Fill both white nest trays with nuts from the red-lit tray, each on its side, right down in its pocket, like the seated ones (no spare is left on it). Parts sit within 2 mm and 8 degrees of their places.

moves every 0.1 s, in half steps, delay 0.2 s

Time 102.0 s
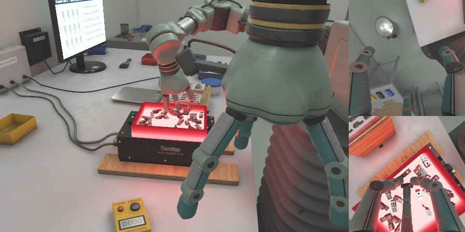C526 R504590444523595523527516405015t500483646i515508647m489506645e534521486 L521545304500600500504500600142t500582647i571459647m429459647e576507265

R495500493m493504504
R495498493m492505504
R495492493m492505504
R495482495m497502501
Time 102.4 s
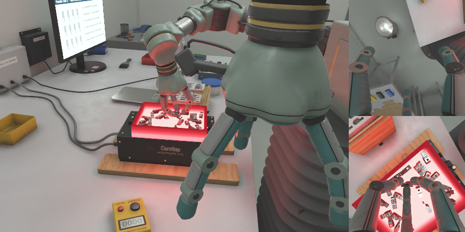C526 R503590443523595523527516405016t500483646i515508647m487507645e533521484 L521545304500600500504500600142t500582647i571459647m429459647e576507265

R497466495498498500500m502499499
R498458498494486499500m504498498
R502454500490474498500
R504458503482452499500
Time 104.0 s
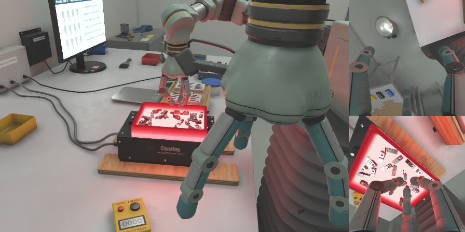C526 R502582442503600503599497511018t500483646i515508647m485509647e541515497 L521545304500600500504500600142t500582647i571459647m429459647e576507265

R502514502
R504508503500492502500
hold
hold
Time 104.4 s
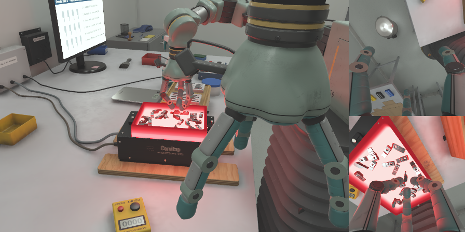C526 R502585442500600500595500530018t500483646i515508647m485509647e542517500 L521545304500600500504500600142t500582647i571459647m429459647e576507265

hold
R496496501497484504500
R490496500496466509500
R482494499497444518500
R476494497497424524500
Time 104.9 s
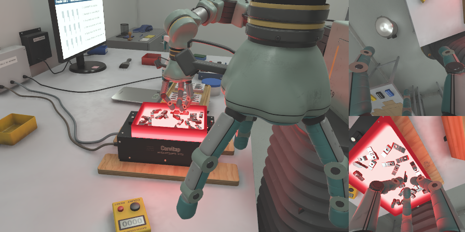C526 R502585442499600500595500533018t500483646i515508647m485509647e542517500 L521545304500600500504500600142t500582647i571459647m429459647e576507265

R470492498500410531500
R468492498504400533500
R468490498506404534500
R472492499508414532500
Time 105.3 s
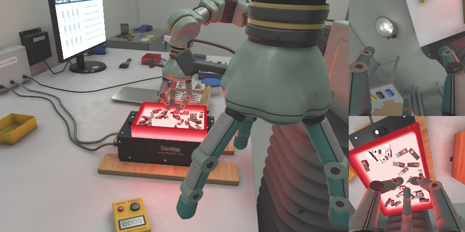C526 R498585442489599496575511565018t500483646i515508647m485509647e544517502 L521545304500600500504500600142t500582647i571459647m429459647e576507265

R478492500509432528500
R484494499508450522500
R490496500505466515500
R494496499502480509500
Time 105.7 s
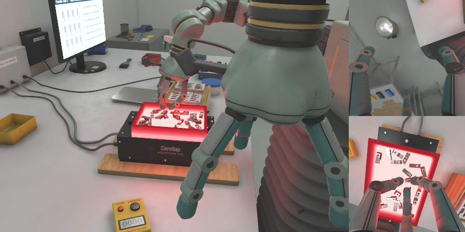C526 R492584441474596491532517593018t500483646i515508647m485509647e546517505 L521545304500600500504500600142t500582647i571459647m429459647e576507265

R498498502501490504500
hold
hold
hold
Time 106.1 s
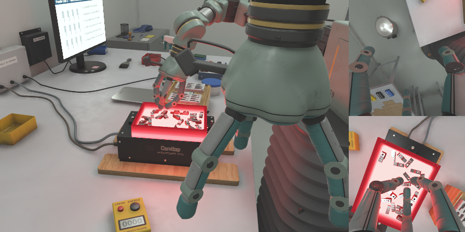C526 R491583441469595489516517597018t500483646i515508647m485509647e546517506 L521545304500600500504500600142t500582647i571459647m429459647e576507265

R504518501
R504536501
R504544501
R504534501
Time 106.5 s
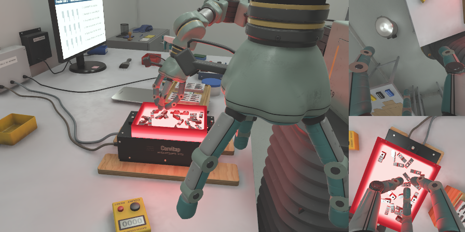C526 R491585441469594489516516597018t500483646i515508647m485509647e546517506 L521545304500600500504500600142t500582647i571459647m429459647e576507265

R506520503
R509508504
R513504507
R513502507m497501502
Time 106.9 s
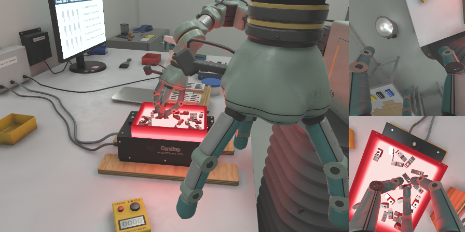C526 R491590441469594489516516597016t500483646i515508647m487508645e546520506 L521545304500600500504500600142t500582647i571459647m429459647e576507265

R515502507m495502503
R515502507
R515500507m493503503
R515500507m492504504
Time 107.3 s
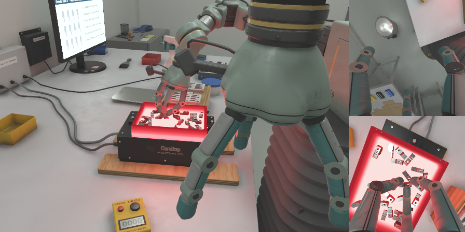C526 R492590441469594489516517597015t500483646i515508647m489506645e546521507 L521545304500600500504500600142t500582647i571459647m429459647e576507265

R515498507m492504504
R515492507
R515482507
R511470506500498500500
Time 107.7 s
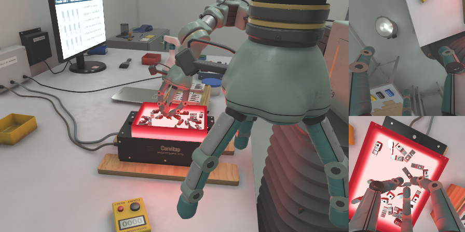C526 R494590442469594489516516597018t500483646i515508647m485508647e547521508 L521545304500600500504500600142t500582647i571459647m429459647e576507265

R506458503504488499500m500501500
R504452501511474498500m503499498
R502456500517452495500
R500464500524432492500
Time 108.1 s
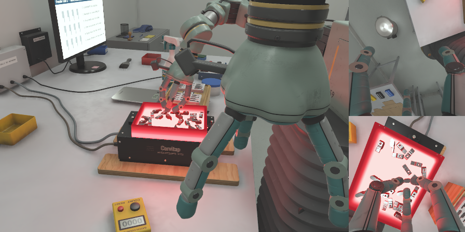C526 R496586443470595489513515598020t500483646i515508647m482510648e549518509 L521545304500600500505500600142t500582647i571459647m429459647e576507265

R498474500528414491500
R498482500529404489500
R498488500527396489500
R498496500525394487500
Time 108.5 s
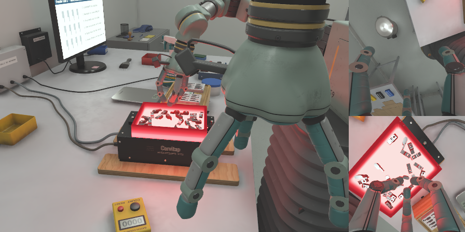C526 R496581443477597492476502597018t500483646i515508647m485509647e548512506 L521545304500600500504500600142t500582647i571459647m429459647e576507265

R498500502523392486500
R498506502519394485500
R498510500515402485500
R498514500511412486500
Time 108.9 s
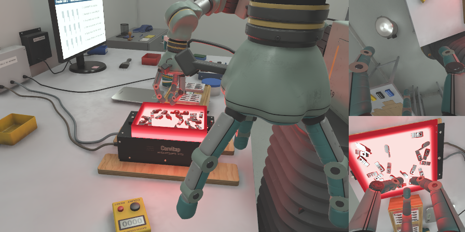C526 R495580443489599496426494566018t500483646i515508647m485509647e545508500 L521545304500600500504500600142t500582647i571459647m429459647e576507265

R500518500509430487500
R500520502506446491500
R502518502503466494500
R502512502
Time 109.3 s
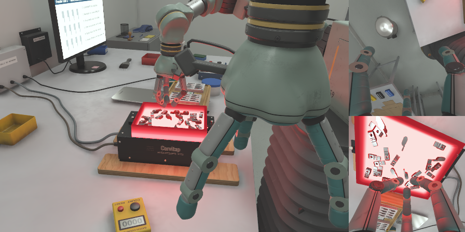C526 R495583442498600499403498525018t500483646i515508647m485509647e542508495 L521545304500600500504500600142t500582647i571459647m429459647e576507265

R504506503500492500500
hold
hold
hold
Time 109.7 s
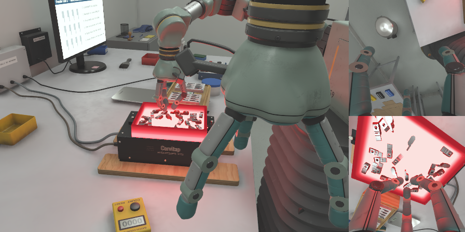C526 R495585442500600500401500514018t500483646i515508647m485509647e541509494 L521545304500600500504500600142t500582647i571459647m429459647e576507265

R502512502500502500500
R502522502500504500500
R502528502
R502524502
R502518502
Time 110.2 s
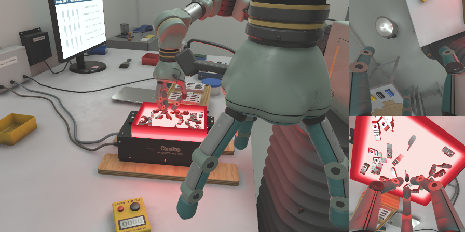C526 R495587443500600500401500514018t500483646i515508647m485509647e541510494 L521545304500600500504500600142t500582647i571459647m429459647e576507265

R502510502t500504500i496498500m503498500
Rt500505500i495497500m504497500
hold
Rt500505500i495497500m504497500
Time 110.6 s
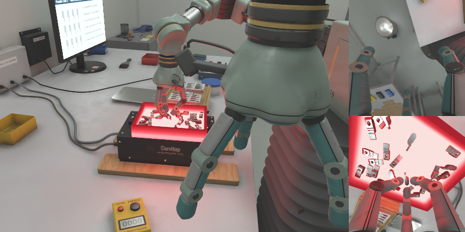C526 R495591443500600500401500515017t500484646i514508647m485509647e540512494 L521545304500600500504500600142t500582647i571459647m429459647e576507265

Rt500505500i495497500m505498500
Rt500505500i495497500m505498500
Rt500505500i495497500m505498500
Rt500505500m505497499
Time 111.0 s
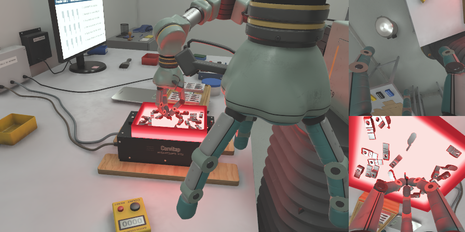C526 R495591443500600500401500515005t500490647i509505647m490506647e540512494 L521545304500600500504500600142t500582647i571459647m429459647e576507265

Rt500502498i495497497m503498498
Rt500506495i490494493m508495494
Rt500510493i485491489m513492491
Rt500512494i484490489m515492491
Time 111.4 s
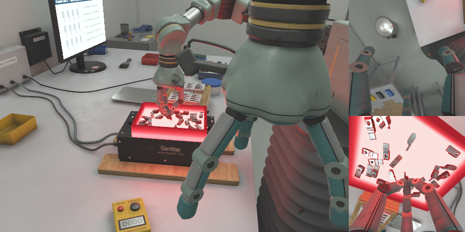C526 R495591443500600500401500515001t500492648i507505649m492505648e540512494 L521545304500600500504500600142t500582647i571459647m429459647e576507265

Rt500512494
Rm514493491
hold
Rt500510494i486491490m512494492
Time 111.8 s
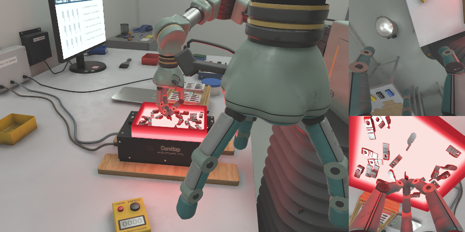C526 R495591443500600500401500515000t500492647i506505648m492503647e540512494 L521545304500600500504500600142t500582647i571459647m429459647e576507265

Rt500512494i485490489m514493491
hold
Rt500510495i486491491m512494493
R504492503t500511494i485490490m514493491
R502484502
R502470502t500510495i487491491m512494493
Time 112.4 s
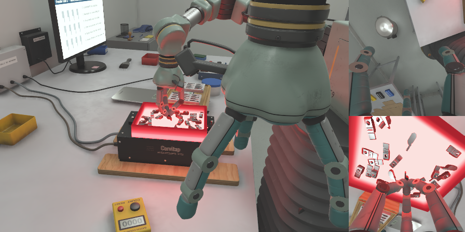C526 R495591443500600500401500515000t500492647i506505647m493503646e540512494 L521545304500600500504500600142t500582647i571459647m429459647e576507265

R502460500
R504460501
R504468501
R504478501
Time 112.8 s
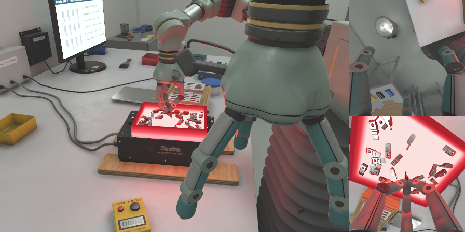C526 R495587443500600500401500515000t500492647i506506647m493503646e541510494 L521545304500600500504500600142t500582647i571459647m429459647e576507265

R502484502
hold
Rt500510494i486490490m512494492
Rt500511494
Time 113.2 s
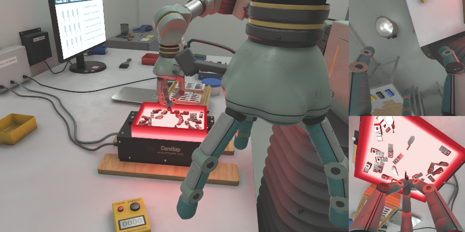C526 R495583443500600500401500515000t500492647i506506647m493503646e542508494 L521545304500600500504500600142t500582647i571459647m429459647e576507265

Rm513494492
Ri486489490
hold
R505496507500510500500
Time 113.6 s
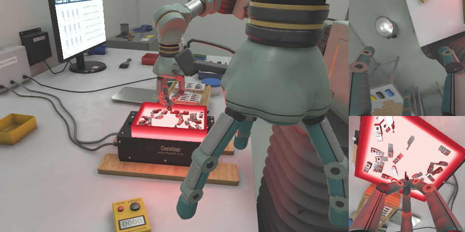C526 R495583443500600500401500515000t500492647i506506647m493503646e542508494 L521545304500600500504500600142t500582647i571459647m429459647e576507265

R507494518500526500500
R512492533500550500500
R517494548500572500500
R521494561498592500500
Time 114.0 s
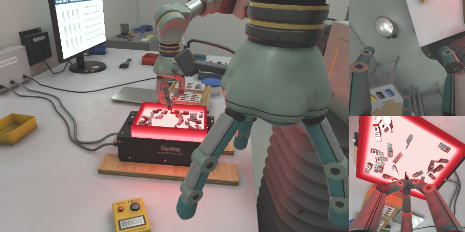C526 R495583444500600500403500523000t500492647i506506647m493503646e542508494 L521545304500600500504500600142t500582647i571459647m429459647e576507265

R523496572498606500500e533502551
R524498576498614500500
R526498576500618498500
R526498576500620498500
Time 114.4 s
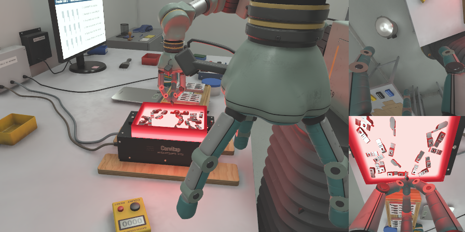C526 R498582453500600499426500568000t500492647i506506647m493503646e546508502 L521545304500600500505500600142t500582647i571459647m429459647e576507265

R526500576500620498500
R525500578500620498500
R525500578500620498500
R525500578500620500500
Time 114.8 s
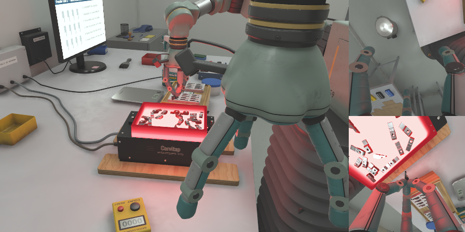C526 R502582466500600499484501599000t500492647i506506647m493503646e553509511 L521545304500600500504500600142t500582647i571459647m429459647e576507265

R526502576500620500500
R526502576500620498500
R526502576500620498500
R524502576500620498500
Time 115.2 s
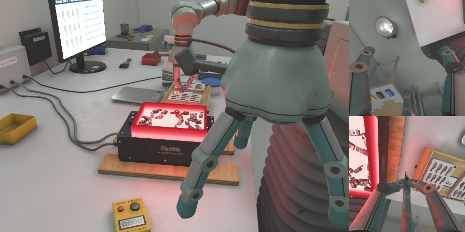C526 R506583478500600499550501587000t500492647i506506647m493503646e561512520 L521545305500600500504500600142t500582647i571459647m429459647e576507265

R526502576500620498500e544516535
R526504576500620498500e544516533
R526504576500620498500
R526504576500620498500
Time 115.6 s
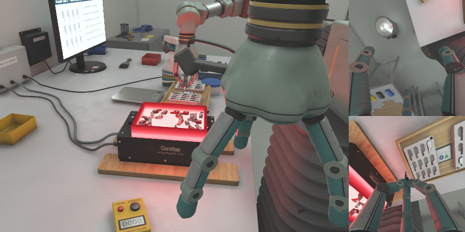C526 R510584491500600498593500537000t500492647i506506647m493503646e569515527 L521545305500600500504500600142t500582647i571459647m429459647e576507265

R524504576500620498500
R524506576501620496500
R524506576501620496500
R526508576501620496500
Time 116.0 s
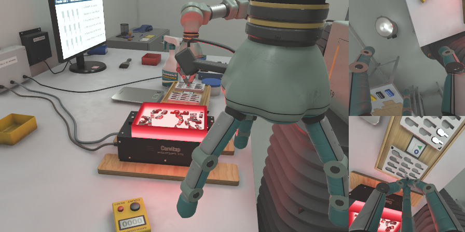C526 R514585503500600498595499470000t500492647i506506647m493503646e577519532 L521545305500600500504500600142t500582647i571459647m429459647e576507265

R526508576503620496500
R526510576503620496500e535518517
R526510574500620498500e532514514
R526512576500620498500e532518514
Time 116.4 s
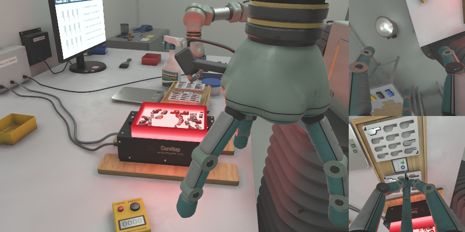C526 R518586516501600498556498417000t500492647i506506647m493503646e584523536 L521545305500600500504500600142t500582647i571459647m429459647e576507265

R526514574500620498500e530522514
R523516572501614496500e522522511
R522520565503602496500e519518508
R518520552503586496500e515514505
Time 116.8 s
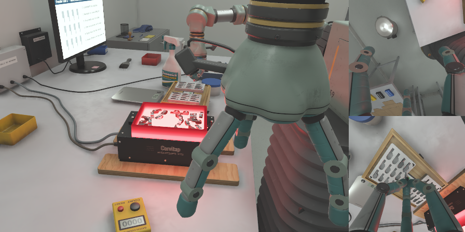C526 R522589528501600497492497400000t500492647i506506647m493503646e591526539 L521545305500600500504500600142t500582647i571459647m429459647e576507265

R516522542502568498500
R511518529500548500500
R507516518500528500500
R505510507
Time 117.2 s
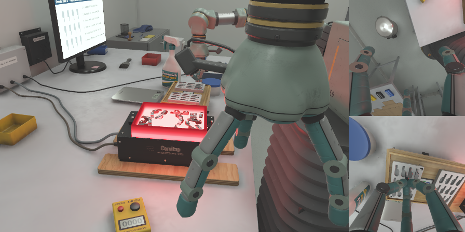C526 R524593537501600498447499415000t500492647i506506647m493503646e594529540 L521545305500600500505500600142t500582647i571459647m429459647e576507265

hold
R502500500500502500500
hold
hold
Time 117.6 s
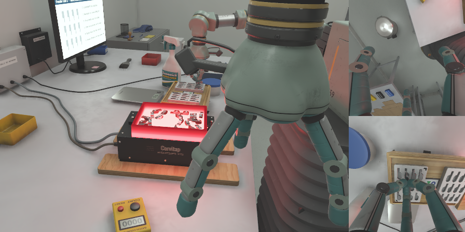C526 R525595538501600497440498420000t500492647i506506647m493503646e595530540 L521545305500600500504500600142t500582647i571459647m429459647e576507265

hold
hold
hold
R503496494
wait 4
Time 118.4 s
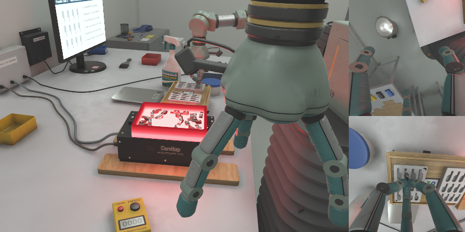C526 R525595538501600497439498421000t500492647i506506647m493503646e595530540 L521545305500600500505500600142t500582647i571459647m429459647e576507265

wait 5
R502504500
R502510500498502498500
R502512500
R500510500
R502510500
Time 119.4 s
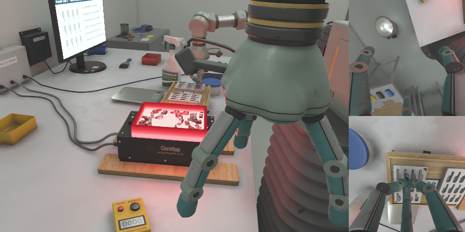C526 R525596538502600497439498421000t500492647i506506647m493503646e595530540 L521545305500600500504500600142t500582647i571459647m429459647e576507265

R502510498
R502506498
R502504498
hold
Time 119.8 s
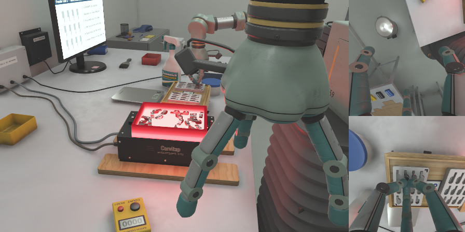C526 R525598538502600496439499421000t500492647i506506647m493503646e594531540 L521545305500600500504500600142t500582647i571459647m429459647e576507265

hold
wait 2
Rt500509495i487490491m511494493
Rt500503497i495495495m505498496
Rt500496499i503500498m497502499
